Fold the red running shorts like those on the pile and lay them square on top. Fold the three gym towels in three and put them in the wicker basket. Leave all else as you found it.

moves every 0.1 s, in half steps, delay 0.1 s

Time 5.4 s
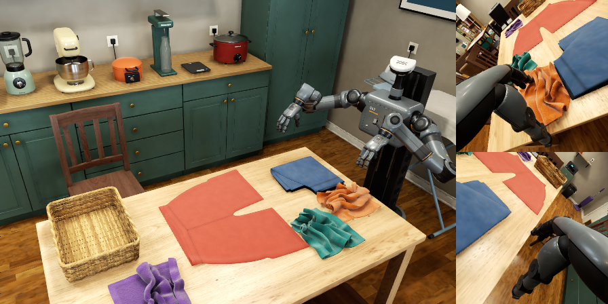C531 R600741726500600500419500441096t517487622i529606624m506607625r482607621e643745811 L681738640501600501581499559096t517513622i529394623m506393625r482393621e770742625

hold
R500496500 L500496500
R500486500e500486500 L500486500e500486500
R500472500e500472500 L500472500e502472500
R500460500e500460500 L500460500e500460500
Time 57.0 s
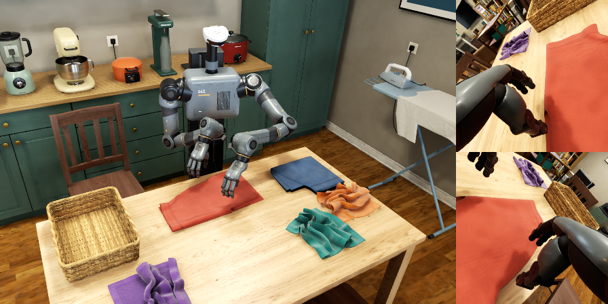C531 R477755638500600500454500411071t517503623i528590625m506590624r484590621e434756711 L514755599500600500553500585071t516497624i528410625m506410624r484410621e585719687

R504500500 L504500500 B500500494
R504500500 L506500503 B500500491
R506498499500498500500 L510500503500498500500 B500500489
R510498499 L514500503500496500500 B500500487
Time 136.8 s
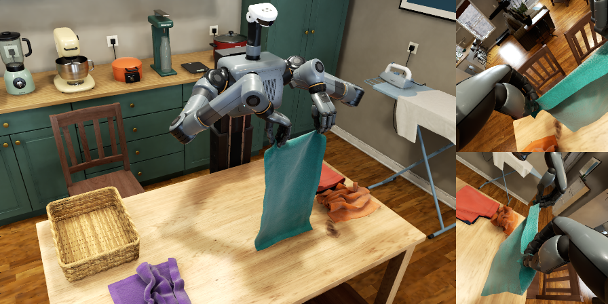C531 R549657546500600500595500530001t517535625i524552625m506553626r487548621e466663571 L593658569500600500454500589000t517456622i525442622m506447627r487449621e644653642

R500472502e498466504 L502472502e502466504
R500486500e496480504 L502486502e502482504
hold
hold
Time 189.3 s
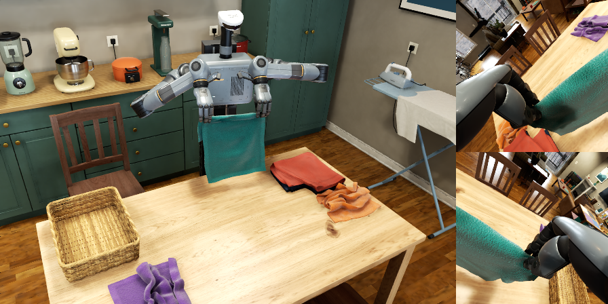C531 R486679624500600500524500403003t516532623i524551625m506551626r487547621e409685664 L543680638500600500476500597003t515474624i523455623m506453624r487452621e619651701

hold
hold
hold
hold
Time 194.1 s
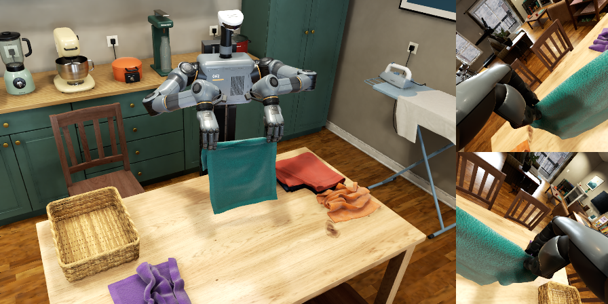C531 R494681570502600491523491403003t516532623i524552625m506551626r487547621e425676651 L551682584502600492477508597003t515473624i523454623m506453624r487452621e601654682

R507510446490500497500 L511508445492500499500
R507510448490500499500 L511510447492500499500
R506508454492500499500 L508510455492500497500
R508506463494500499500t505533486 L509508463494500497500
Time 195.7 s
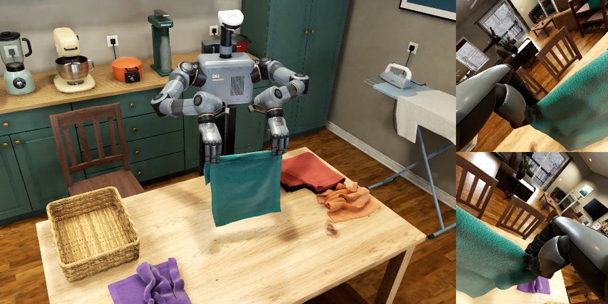C531 R497684552504598483523483404003t516533623i524552625m506552626r487547621e435675648 L554685566504599483477517596003t515473624i523454623m506453624r487452621e592657676

hold
R498506504 L500506504
R497514508 L499514508
R497522512 L499522512e512504505
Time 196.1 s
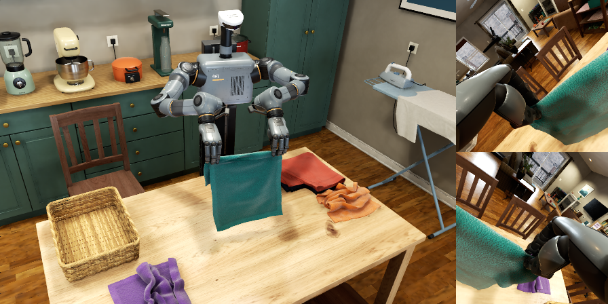C531 R497685553504598483523483404003t516533623i524552625m506552626r487547621e435676648 L554686567504599483477517596003t515473624i523454623m506453624r487452621e592657677

R497528516 L497528516
R494536522 L494536522
R491540527 L493540528
R491540531 L493540531
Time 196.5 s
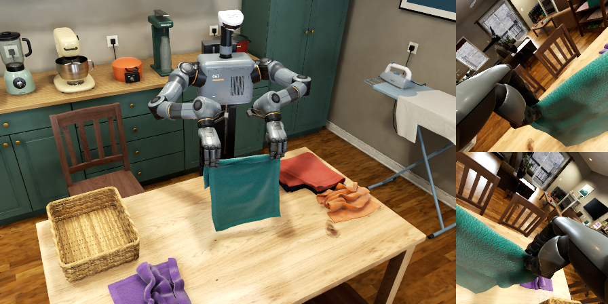C531 R496691556504598483523483404003t516533623i524552625m506552626r487547621e431680650 L553693570504598483477517596003t515473624i523454623m506453624r487452621e595660678

R493536533 L493538533
R493534535e466518521 L493536535
R491534537 L492534537500500500500
R488534539 L492534539
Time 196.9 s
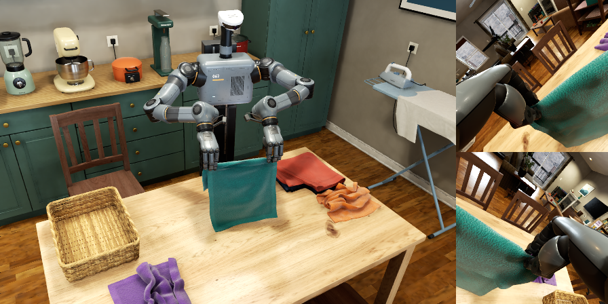C531 R494699564504598483523482404003t516533623i524552625m506552626r487547621e425685654 L552701577504598483477517596003t515473624i523454623m506453624r487452621e600664681

R490534541 L490534541e521512516
R490532541 L490532541e519506514
R490532541 L490532541
R488534539 L492532539
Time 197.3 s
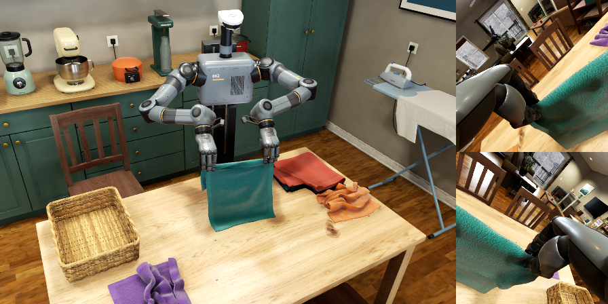C531 R492707572504598483523482404003t516533623i524552625m506552626r487547621e418689659 L549708586504598483477518596003t515473624i523454623m506453624r487452621e604667684

R488534539 L491532537
R490536539 L490536539500500500500
R491534537498500500500 L492536539498500500500
R491534537 L492534537
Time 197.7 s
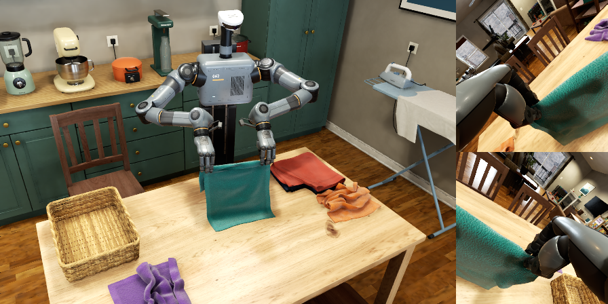C531 R490714581504598483523482404003t516533623i524552625m506552626r487547621e412693665 L547716594504598482477518596003t515473624i523454623m506453624r487452621e608671688

R491536537498498500500 L492536537498500498500
R491536537 L493536535
R491538537498500500500 L491536535498500500500e511512513
R491536537 L491536537498500500500
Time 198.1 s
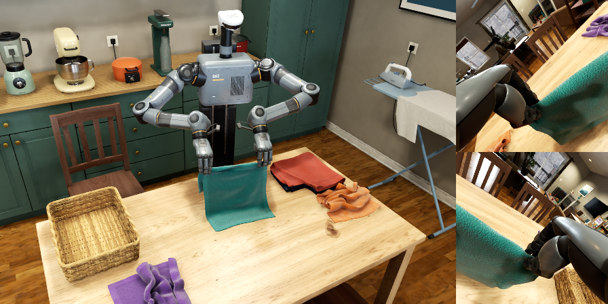C531 R488722589504598481523480405003t516533623i524552625m506552626r487547621e407697671 L546723602505598481477520595003t515473624i523454623m506453624r487452621e610675691

R491536537498500500500 L492536537498500500500
R491536537496500500500 L492536537498500500500
R491538537e479508532 L492536537498500500500
R491538537 L492536537498500498500
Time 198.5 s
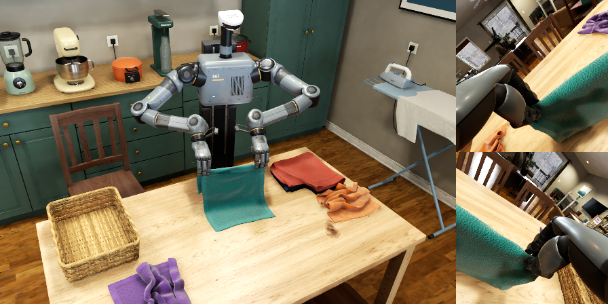C531 R486729596505598479523478405003t516533623i524552625m506552626r487547621e403700678 L544731610505598479477521595003t515473624i523454623m506453624r487452621e612679693

R491536537498500500500 L491536535498500498500
R491536537 L491536537498500500500
R491536537498500500500 L491536537496500500500
R491536537496498500500 L492536537
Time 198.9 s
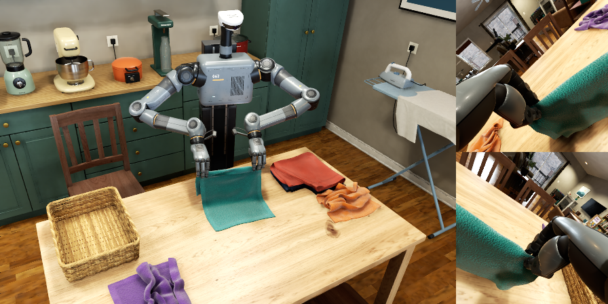C531 R484737604505597478522477405003t516533623i524552625m506552626r487547621e400702685 L542739618505597477477523595003t515473624i523454623m506452624r487452621e613684696

R491538537496498500500 L491536537498500500500e501518510
R490536539496500500500 L491534537496500500500t505464486e501516510
R490536539494500497500 L492536539494500497500e499522512
R490536539494500497500 L492536539494500497500e499524512
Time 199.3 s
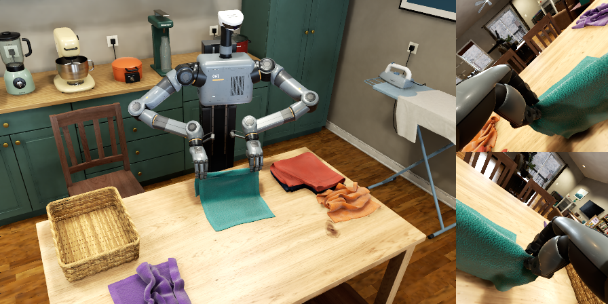C531 R482745612506596474523474406002t516533623i524552625m506552626r487547621e397705694 L540746626506597475477526594003t515472624i523454624m506452625r487452621e613688698

R490536539494500499500 L490536539494500499500
R490536539494500499500 L491534537494500499500
R492538539 L491536537496500498500
R492538539496498500500e492504539 L492536537496500498500
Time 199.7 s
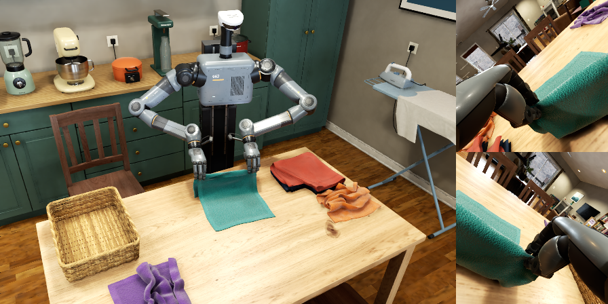C531 R480752620507595470522469407002t516533623i524552625m506552626r487547621e395707703 L538754634507595470478531593003t515472624i523453624m506452625r487452621e612694701

R491536537494498499500e494504542 L492538537494500499500
R491538537494500499500e496506542 L492538537494500499500
R493538535494500497500 L493538535496500498500
R493540533 L493540531496500498500
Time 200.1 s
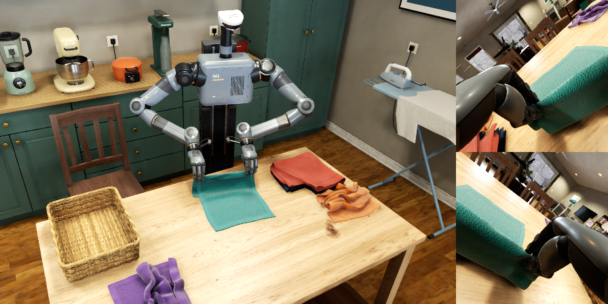C531 R479760628508594467522466409002t516533623i524552625m506552627r487547621e394709712 L536762642508594467478534591003t515472624i523453624m506452625r487452621e611700704

R491542533498500500500 L491540529496500500500e489522507
R491538527498500500500 L493536528496500500500
R494530522496500500500 L494530522
R497522516 L499524516
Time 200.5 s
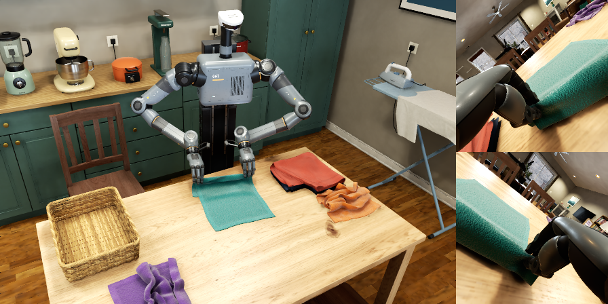C531 R477769634508593464522463409002t516533623i524552625m506552627r487547621e394711720 L535770648509593464478537590003t515472624i523453624m506452625r487452621e609705706

R497516512 L499516512
R499508506 L499508506498500500500
hold
L500500500
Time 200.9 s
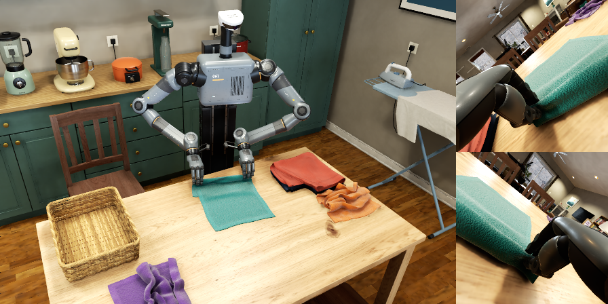C531 R477771636508593464522463410002t516533623i524552625m506552627r487547621e395712723 L534773650509593463478538590003t515472624i523453624m506451625r487452621e608707707

hold
Rt505531487 L500500502502500500500t505466487
R498500500502500500500t503521493i499488495m500495496r499507501 L500502502504500500500t504475491i499507496m500502497r499493501
R498502502506500501500t501500499i501507500m500510498r498520502 L500502500506500501500t502494498i501488501m500490499r499484501
R500502502508500501500t501485501i502520500m500520499r497528501 L500502500508500503500t501510500i502474501m500478501r498473501
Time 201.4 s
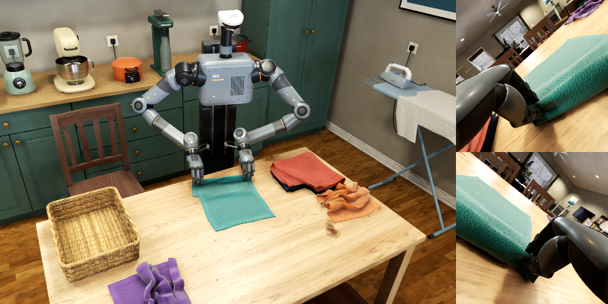C531 R477771636508593465522464409004t516534623i524554626m506554626r487551622e395712723 L534773650509593465478536591004t515471623i524451624m506449625r487448622e608707707

R500502502508500503500t501482501i502520499m500517499r498519500 L500500502508500503500t501514501m500476500r498482499
R500500502508500503500t500484501i502518498m500515499r499507498 L500500502508500503500t501514501i502480499m500482499
R500500502506500503500t500494500i501508499m500507499r500503498 L500502502508500501500t500505500i501492499m500492499r500495499
R500500500506500501500t500499500i500502500 L500502502506502501500i500497500m500498500
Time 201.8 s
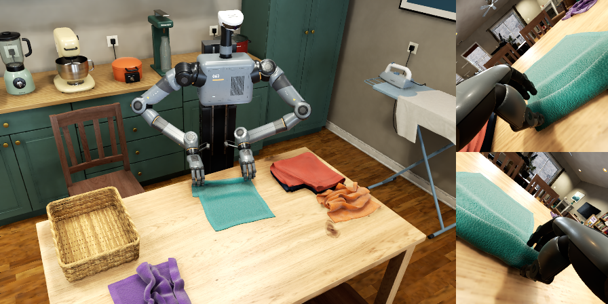C531 R477772637507595470522470407042t517517624i526576625m506574625r485573622e394711721 L534773651507595471477530593042t517483624i526425624m506424624r485427621e608706708

R500502500508500501500t500501500 L500502502506500503500
R500502500508500503500 L500502500508500503500i500501500e503492494
R500502502508500503500 L500502500508500501500i500501500
R498502502508500501500 L500500500508500501500
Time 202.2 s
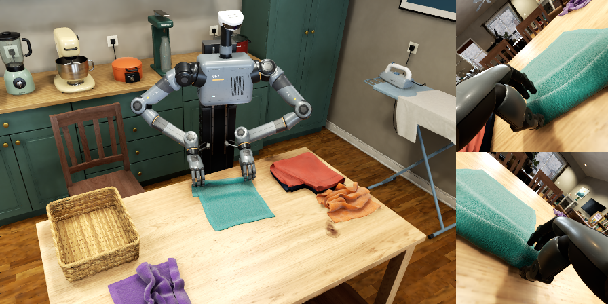C531 R477772637506597475523475406042t517517624i526576625m506576624r485576621e394710718 L534774651506597476477525594042t517483624i526424625m506424625r485424621e609705707

R498500502508500501500 L500500502508500503500
hold
R502500500
hold
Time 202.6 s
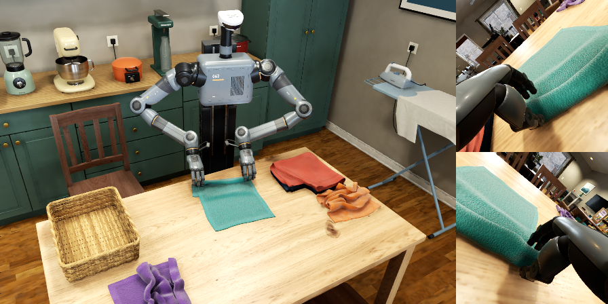C531 R476773638505598480523479405042t517517624i526576625m506576624r485576621e393709717 L534774652505598480477521595042t517483624i526424625m506424625r485424621e609705707

hold
R498490504502500502500 L498492504502500500500
R497480506504500502500e489484491 L497480506504500500500
R497468506506500501500e485476485 L499468508506500501500
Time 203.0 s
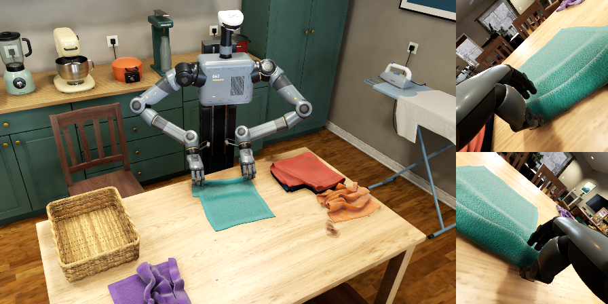C531 R476771638504598481523480405042t517517624i526576625m506576624r485576621e393709716 L534773652504598481477520595042t517483624i526424625m506424625r485424621e610704707

R497462506508500501500e485476485 L499462508508500501500
R500460500508500503500e490478479 L500462502508498503500
R505462490508498503500 L503462494510498503500
R511466473508498503500 L508466483508498503500
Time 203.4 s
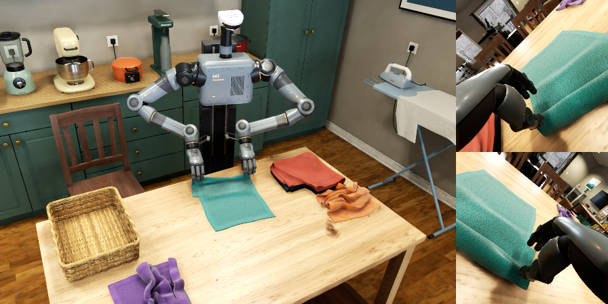C531 R476764639503599486523486404042t517517624i526576625m506576624r485576621e390704713 L533765653503599486476514596042t517483624i526424625m506424625r485424621e611701706

R516472457508496503500 L515472469508496501500
R521476442508496501500 L520476458508496501500e507474487
R524478434506496501500 L523478452506496501500e507472485
R526484434506496503500 L523486452506496503500e505478488
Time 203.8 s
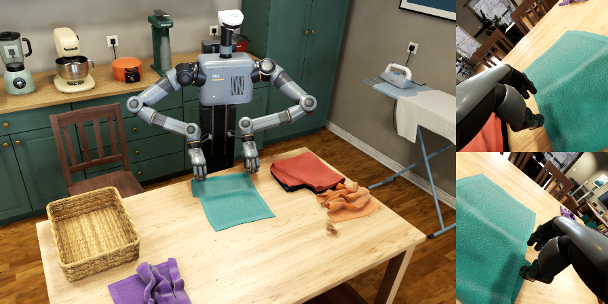C531 R480758630503600492527492404042t517517624i526576625m506576624r485576621e392703703 L537759646502600492474508596042t517483624i526424625m506424625r485424621e613697705

R526492438506496503500 L520492454506496503500e501484490
R523498444504496500500 L520498456504496502500e499486490
R521504448502498500500 L518504457504496500500
R519510450502498500500 L518510457502496500500
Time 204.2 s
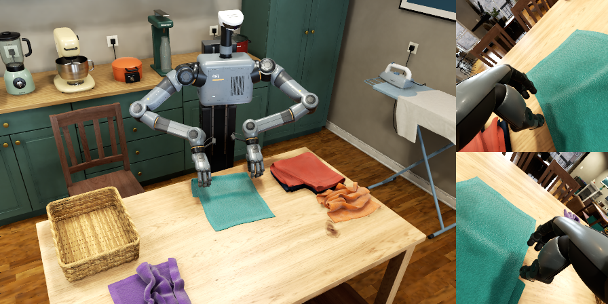C531 R485757617501600496530496405042t517517624i526576625m506576624r485576621e399705691 L541758637501600496471504596042t517483624i526424625m506424625r485424621e614693702

R519514450502496500500 L516514457502496500500
R521520450502496500500 L518520457502496500500
R521524450502496500500 L518526457502496502500
R518526457502496502500 L515528463502496502500
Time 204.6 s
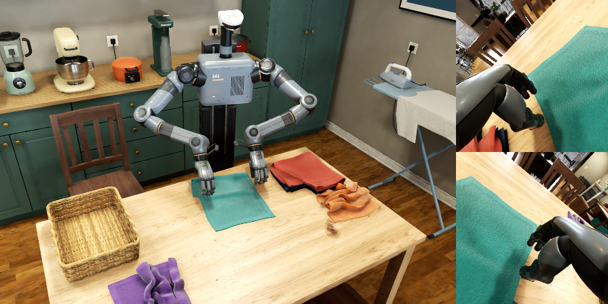C531 R489761606501600498532498405042t517517624i526576625m506576624r485576621e405708683 L545762627501600498468502595042t517483624i526424625m506424625r485424621e612693700

R515524465502498502500 L513524469502498500500
R510520475502498500500 L510520477502498500500
R508514483 L508514483
R503506490 L505508490
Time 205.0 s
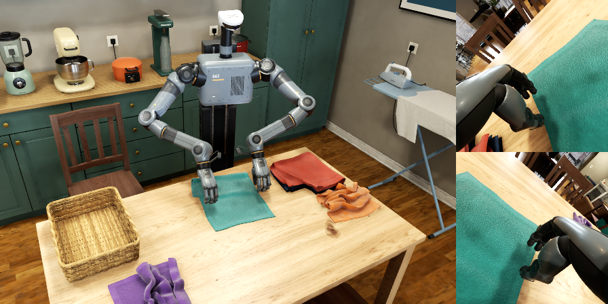C531 R492766599500600500534500406042t517517624i526576625m506576624r485576621e412710678 L547767621500600500466500594042t517483624i526424625m506424625r485424621e609694698

Le500494496
Re496494496
hold
hold
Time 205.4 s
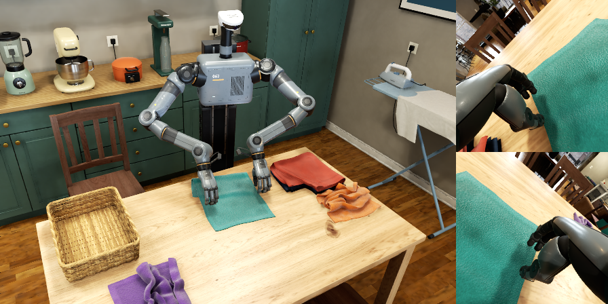C531 R493766598500600500534500406042t517517624i526576625m506576624r485576621e413710677 L548768620500600500466500594042t517483624i526424625m506424625r485424621e609694697

R502506504 L500506502
R502512504 L498512504
R503520506 L497520506
R503524508498498500500 L498524504498500500500
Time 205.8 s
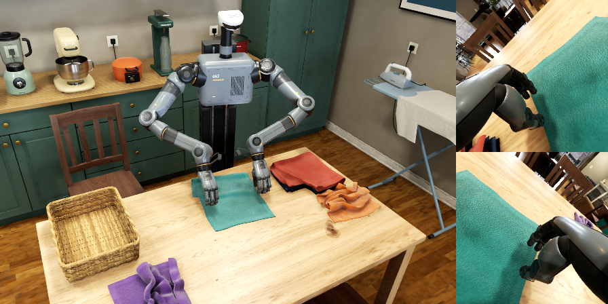C531 R493768599500600500534500406042t517517624i526576625m506576624r485576621e413710677 L548769621500600500466500594042t517483624i526424625m506424625r485424621e609695698

R503532508 L498532504
R503536506 L500536504498498500500
R502534504498500500500 L500534504
R500528502 L500528500
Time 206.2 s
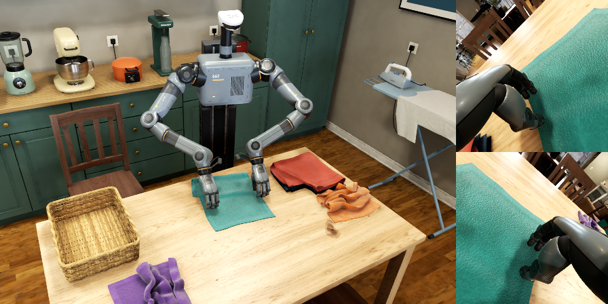C531 R494775600500600499535499406042t517517624i526576625m506576624r485576621e414713679 L547776622500600499465501594042t517483624i526424625m506424625r485424621e607698698

R500522500 L500522500
R500516500 L500516500
hold
Rt500501500 L500508500
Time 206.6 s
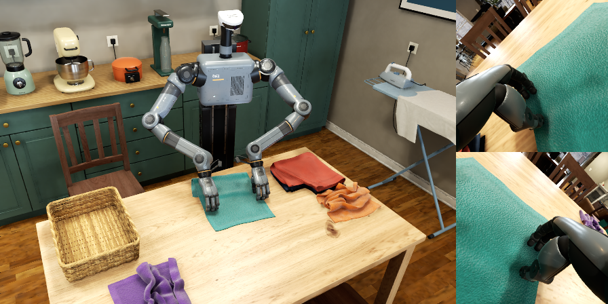C531 R494778600500600498535498406042t517517624i526576625m506576624r485576621e415714680 L547780622500600498465502594042t516483623i526424625m506424625r485424621e605701699

hold
Lt501500500
Rt500503500i500496499m500498500r500498500 Lt501498500i500503500m500503500r500503500
Rt500505500i499494500m500496500r500495500 Lt501495500i500505500m500505500r500505500
Rm500496500 Lr500505500
Ri500496500m500496500r500496500 Li500505500m500505500r500505500
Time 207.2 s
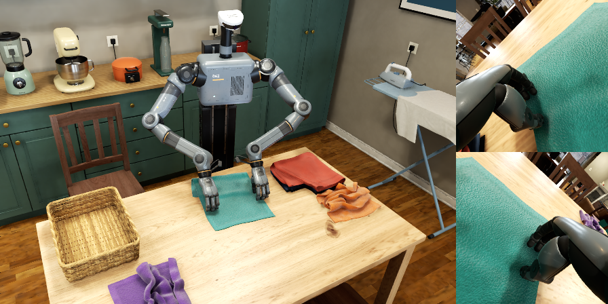C531 R494778600500600498535498406038t516518624i526572625m506574624r485572621e416714680 L547780622500600498465501594038t516481623i526427625m506427624r485427621e605701699

Rt501505500i499494500m500496500r500496500 Lt500496500i500505500m500505500r500505500
Ri499494500m500496500r500496500 Lt500496500i500505500m500505500r500505500
Rt501505500i499494500m500496500r500496500 Lt500495500i500505500m500505500r500505500
Rt501506500i499493500m500496501r500496500 Lt501495500i499505500m500505500r500505500
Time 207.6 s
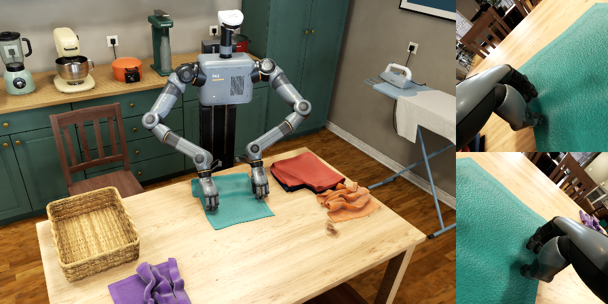C531 R494778600500600498535498406032t516520624i525568625m506570624r486568621e416714680 L547780622500600498465501594031t516480624i525432625m506432624r486433621e605701699

Ri499493500m500496501r500496500 Lt501494500i499505500m500505500r500505500
Rt500507499i499493499m500495500r500496500 Lt501494500i499506500m500505500r500505500
Rt500507500i499492499m500494500r500496500 Lt501494500i499506500m500505500r500505500
Ri499492499m500494500r500496500 Lt500493500i499506500m500505500r500505500
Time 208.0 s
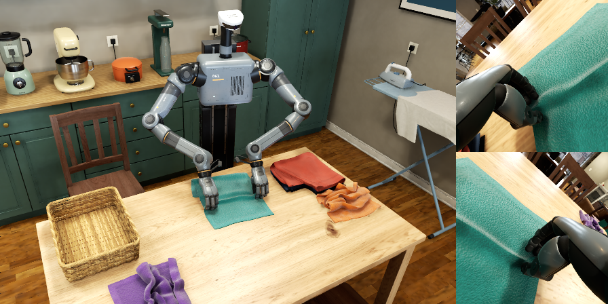C531 R494778600500600498535498406021t517525624i525561625m506564625r486563621e416714680 L547780622500600498465501594021t516476624i525438625m506439624r486439621e605701699

Rt500506500m500494500r500496500 Lt500493499i499507499m500505500r500505500
Rt501501499i499493499m500494499r500496500 L502510500500500498500t500492499i499508499m500505500r500505500
Ri499493499m500494499r500496500 Lt501493500i499507500m500505500r500506500
Ri499493499m500494499r500495500 L502508500i499506500m500505500r500506500
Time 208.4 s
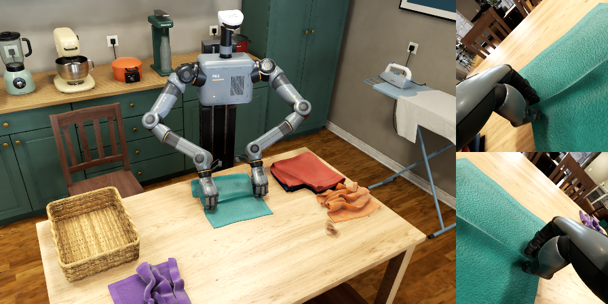C531 R494778600501600498535498406013t516526624i524555625m506558625r486558621e416714680 L547780622501600498465502594009t516471624i524445625m506444625r487446621e605701699

Ri499494499m500495500r500495500 Lt501499500i499507499m500506500r501506500e500496498
Rt500501500m500495500r500495500 Lm500506499
Rm500495500r500495500 Lt500494499i500503499m500502499
Rt500502500i500499500m500497500r500495500 Lt501481495i499508497m500504497
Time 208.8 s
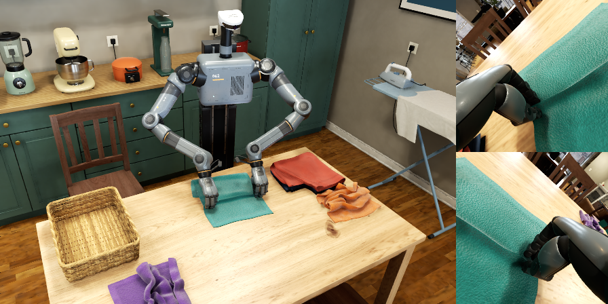C531 R494778600500600498535498406008t517526623i524549624m506551625r487552621e416714680 L547780621501600498465502594005t517471624i524450625m506448626r487452621e605700698

Rt501515497i499493497m500497498 Lt503469489i499515493m500507495
Rt503527492i499486494m500493496 Lt505463483i498520490m500509494
Rt504535486i499483491m500490495 Lm500508496
Rt504534486m500490495 Lm500508496
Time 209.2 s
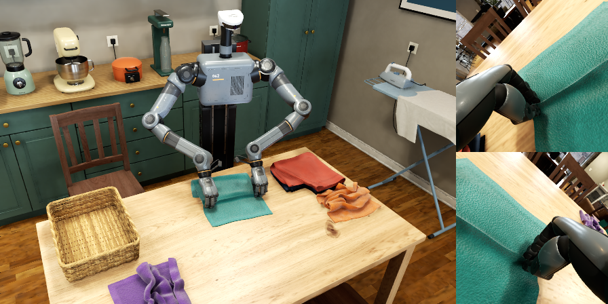C531 R494778600500600498535498406002t517529623i523545623m506550624r487548621e416714680 L547780622501600498465502594000t516466624i524450625m506450624r487453621e605700698

Rt504534486m500489495 Lt505466484
Lm500509496
Rm500488494
Rt504534486 Lt505465484i498521490
hold
Lm500509495
